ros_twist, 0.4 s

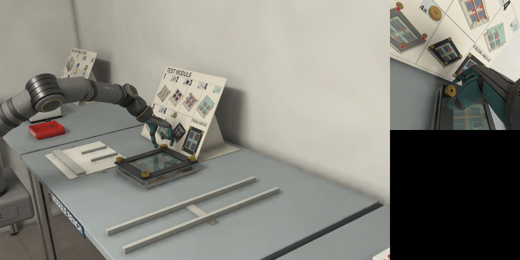R 646 -38 51, 0 0 -100, 90 -44 0, 26, tips 13 13 104, 13 66 105, 6 37 57. Base. Camera -25 -1369 565, 49 82 -30, 84 -54 -8

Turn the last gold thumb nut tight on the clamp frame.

twist: {linear: {x: 0.000, y: 0.000, z: 0.000}, angular: {x: 0.00, y: 0.00, z: 0.00}}
gripper: {position: 0.026}
thumb: {thumb_x: -0.001, thumb_y: 0.004, thumb_z: 0.000}
index: {index_x: -0.003, index_y: -0.007, index_z: 0.002}
middle: {middle_x: 0.000, middle_y: 0.000, middle_z: 0.005}
cmd_vel: {linear: {x: 0.000, y: 0.000}, angular: {z: 0.000}}
